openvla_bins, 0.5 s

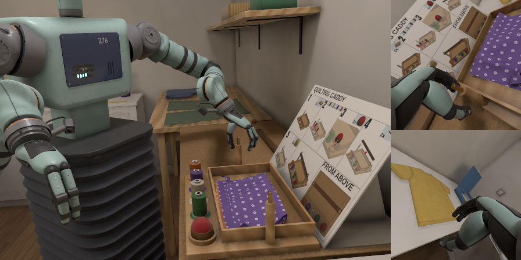R -190 119 446, 23 97 8, 60 -8 -80, 45, tips 13 10 105, 18 68 105, 3 68 105. L 141 50 935, 5 96 28, -92 -6 39, 41, tips 13 -13 104, 18 -66 105, 4 -66 105. Base. Camera 424, -7 -96 -29

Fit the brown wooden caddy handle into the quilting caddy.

128 128 128 128 128 128 143 128 128 128 128 128 128 128 128 128 172 110 214 125 91 117 119 128 127 128 128 128 128 128 129 128 128 128 128
